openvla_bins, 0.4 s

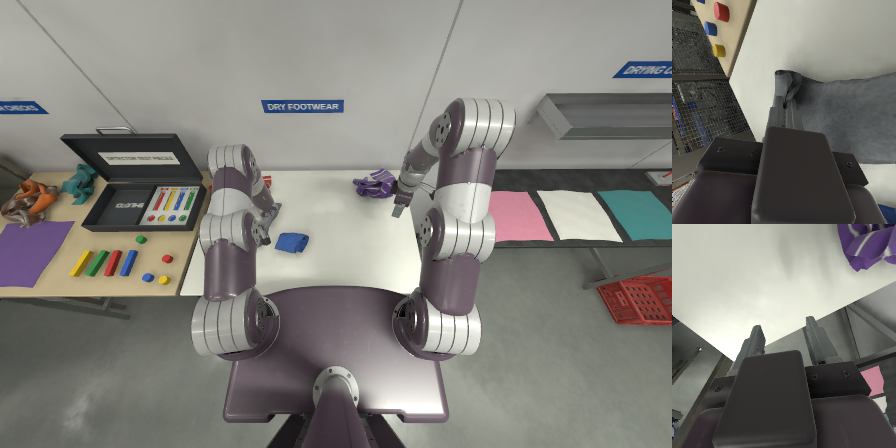R 227 -63 815, 0 49 87, 35 -82 46, 60. L -384 76 871, -64 62 46, 57 -1 82, 5. Base. Head 0 60. Camera 1689, 0 -50 -87

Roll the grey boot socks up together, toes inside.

128 128 128 128 128 128 163 134 128 136 106 102 143 1 128 128 128 128 128
